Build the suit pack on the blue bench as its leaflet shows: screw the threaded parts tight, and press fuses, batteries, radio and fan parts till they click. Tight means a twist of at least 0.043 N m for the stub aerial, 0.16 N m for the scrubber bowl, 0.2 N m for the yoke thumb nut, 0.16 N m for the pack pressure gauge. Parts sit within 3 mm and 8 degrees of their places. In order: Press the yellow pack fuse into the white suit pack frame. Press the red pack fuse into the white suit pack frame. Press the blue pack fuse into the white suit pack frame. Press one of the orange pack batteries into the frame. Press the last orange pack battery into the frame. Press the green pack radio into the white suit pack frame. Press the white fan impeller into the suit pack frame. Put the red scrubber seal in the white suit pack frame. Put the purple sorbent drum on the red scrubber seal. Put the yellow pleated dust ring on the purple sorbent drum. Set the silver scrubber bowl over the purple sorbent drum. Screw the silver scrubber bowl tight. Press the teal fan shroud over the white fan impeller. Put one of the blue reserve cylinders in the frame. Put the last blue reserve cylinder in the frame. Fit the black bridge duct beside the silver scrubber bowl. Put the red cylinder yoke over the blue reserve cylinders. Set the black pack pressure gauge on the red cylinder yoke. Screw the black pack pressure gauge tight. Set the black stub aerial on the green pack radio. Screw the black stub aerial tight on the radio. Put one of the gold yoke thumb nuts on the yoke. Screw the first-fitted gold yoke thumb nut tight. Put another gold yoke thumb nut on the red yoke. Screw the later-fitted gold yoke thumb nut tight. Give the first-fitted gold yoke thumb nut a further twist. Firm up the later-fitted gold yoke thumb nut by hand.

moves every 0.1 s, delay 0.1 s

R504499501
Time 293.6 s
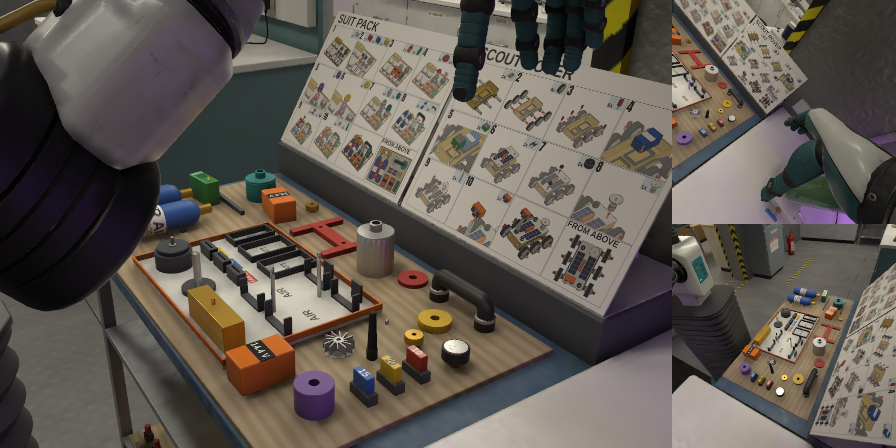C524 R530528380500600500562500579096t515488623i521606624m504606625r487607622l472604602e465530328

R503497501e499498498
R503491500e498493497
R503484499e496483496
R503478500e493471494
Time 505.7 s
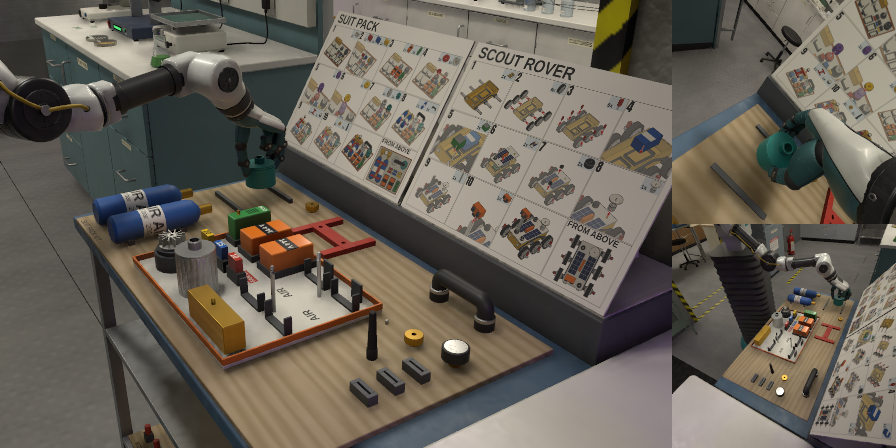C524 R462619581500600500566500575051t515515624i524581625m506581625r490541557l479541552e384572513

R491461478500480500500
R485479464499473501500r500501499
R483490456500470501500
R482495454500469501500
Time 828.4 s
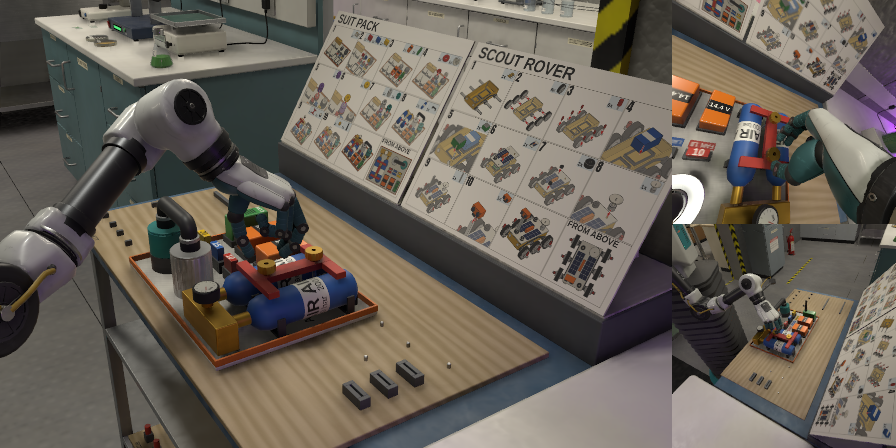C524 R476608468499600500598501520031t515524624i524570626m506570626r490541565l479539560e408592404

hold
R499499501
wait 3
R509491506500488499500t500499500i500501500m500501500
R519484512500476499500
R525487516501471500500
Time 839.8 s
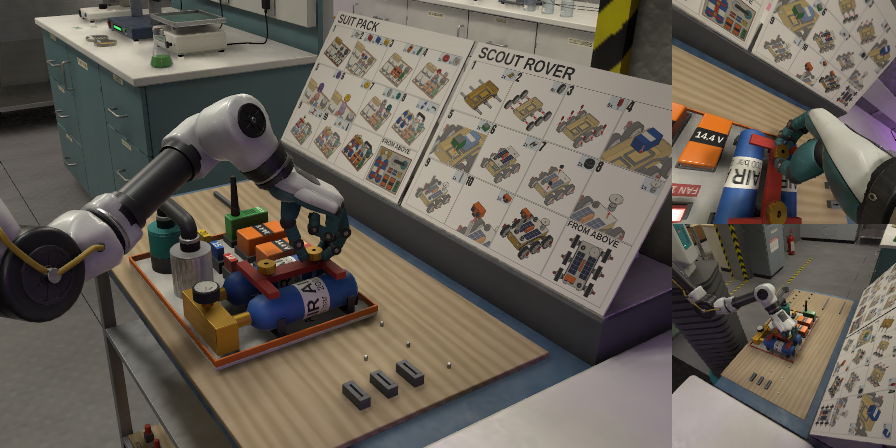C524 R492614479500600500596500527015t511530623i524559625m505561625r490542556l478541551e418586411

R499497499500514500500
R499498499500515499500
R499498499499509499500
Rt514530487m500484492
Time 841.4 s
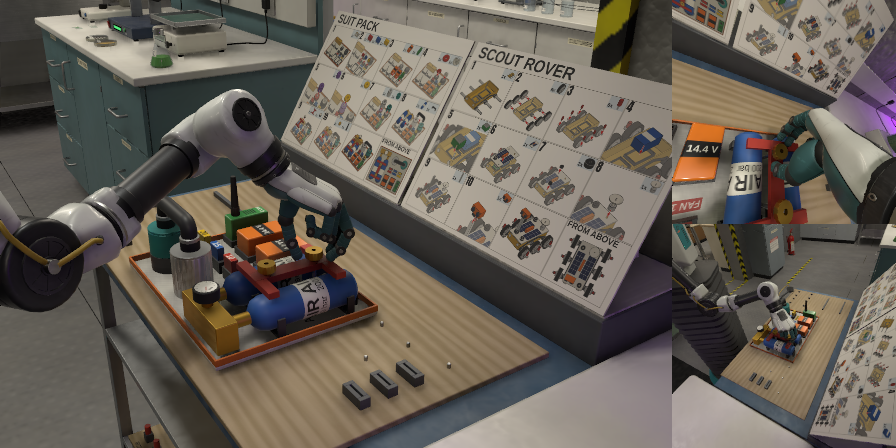C524 R492614478500600500599500511032t514523624i524571625m505570626r490541561l478540555e417585415

R498488500
R498482499r500500502
R499483499
R499490500r500499501
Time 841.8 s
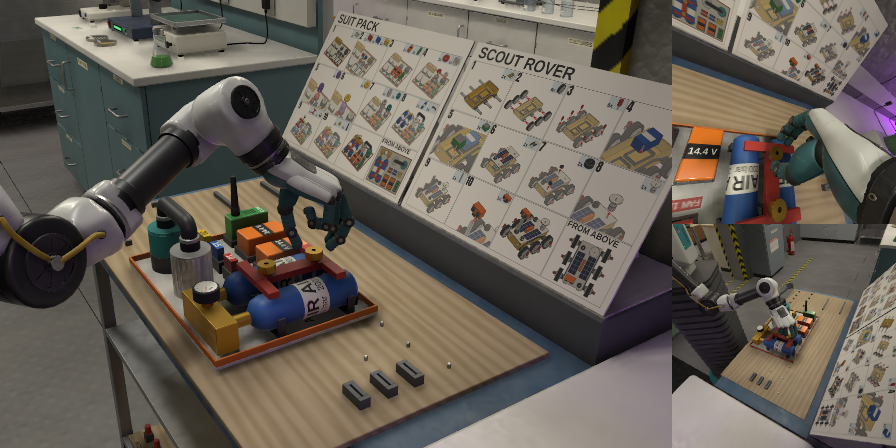C524 R492609478501600500599499511031t515524624i524570625m506570626r490541565l479539559e418584416

Rr500499501
hold
hold
R497482498t500488500i500512500m500512500
R493467496t500486500i500514500m500515500
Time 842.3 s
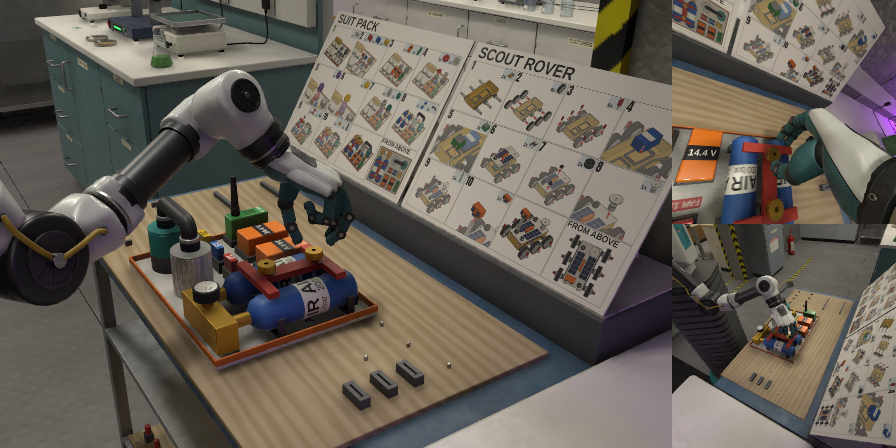C524 R492608478500600500599500511031t515524624i524570625m506570626r490540566l479539559e418584416

R484462490i500512500
R473468484
R462476477
R459483475
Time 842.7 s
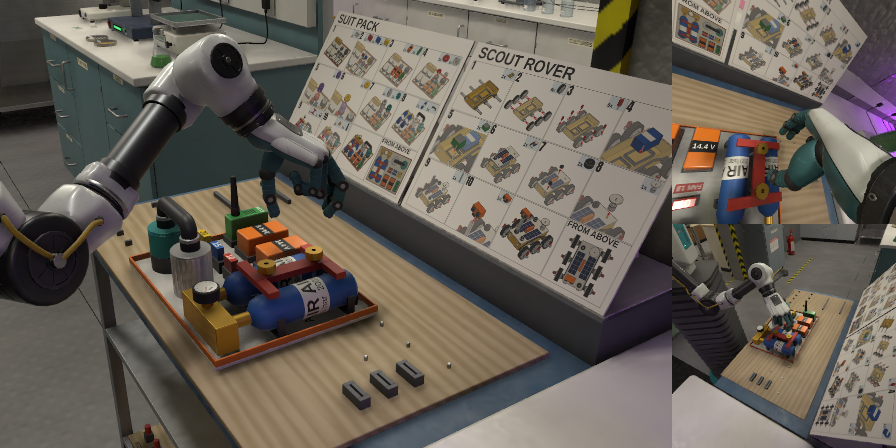C524 R486595475501600500599499511059t515510624i524584625m506584626r490540566l479539559e417585416

R473491483
R489496494
hold
hold
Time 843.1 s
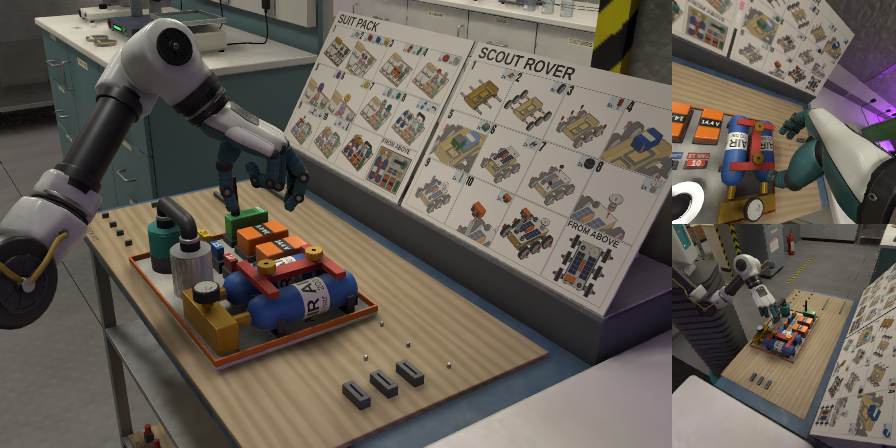C524 R475590467501600500599499511060t515510624i524584625m506584626r490540566l479539559e411589413

hold
hold
R498498499
hold
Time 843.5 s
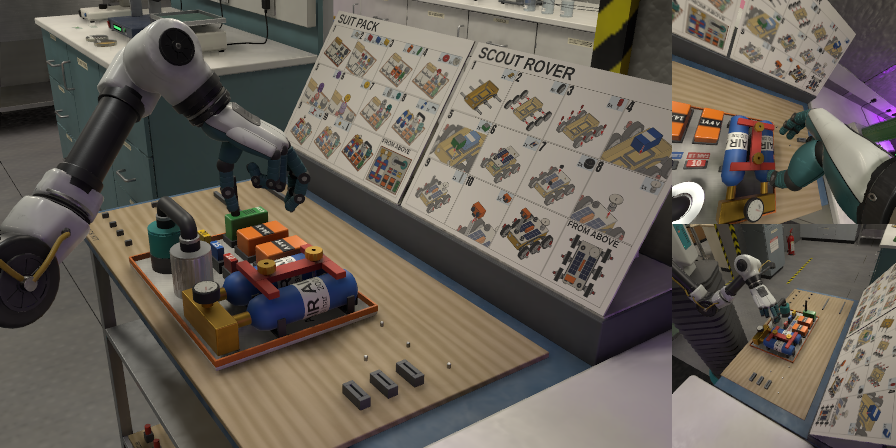C524 R475591468500600500599500511060t515510624i524584625m506584626r490540566l479539559e411588413

hold
hold
hold
hold
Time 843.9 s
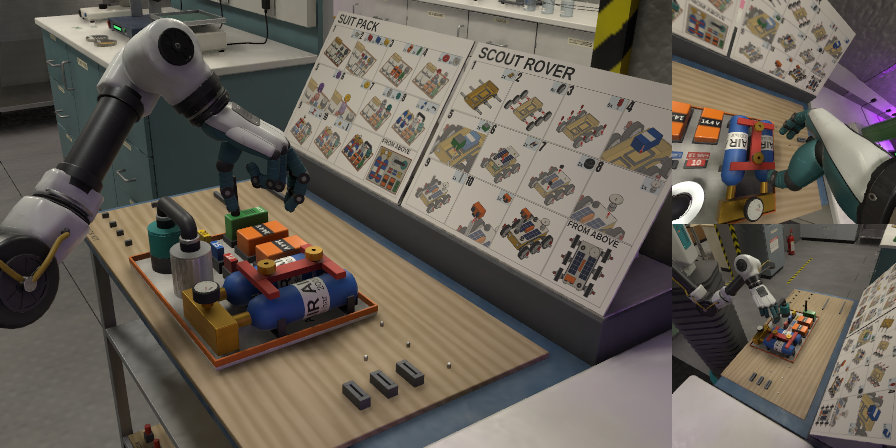C524 R475591468500600500599500511060t515510624i524584625m506584626r490540566l479539559e411588413

hold
hold
hold
hold
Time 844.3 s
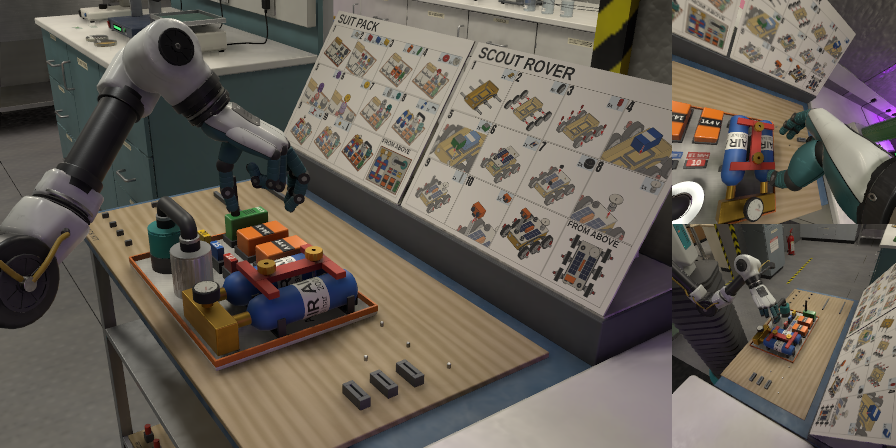C524 R475591468500600500599500511060t515510624i524584625m506584626r490540566l479539559e411588413

done
